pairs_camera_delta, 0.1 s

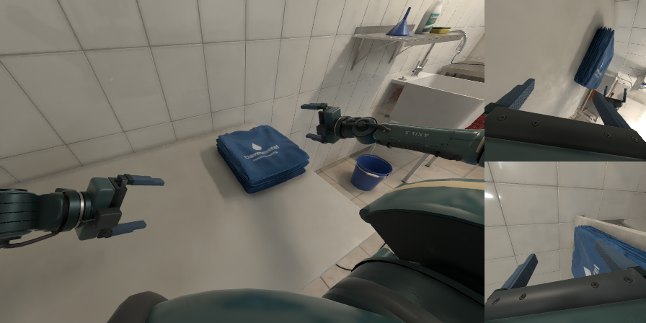R 246 -150 653, -48 -31 82, 33 80 50, 110. L -227 103 421, 52 13 85, 43 -89 -13, 110. Base. Head -28 40. Camera 1298, 0 -77 -64

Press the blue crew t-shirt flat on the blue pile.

R: position x=-12 y=+0 z=+1 rotation rx=+0.4 ry=-1.8 rz=+4.5 | L: position x=+0 y=+0 z=+0 rotation rx=+0.0 ry=+0.0 rz=-0.1 | base forward=+0 left=+0 turn_left=+0.0
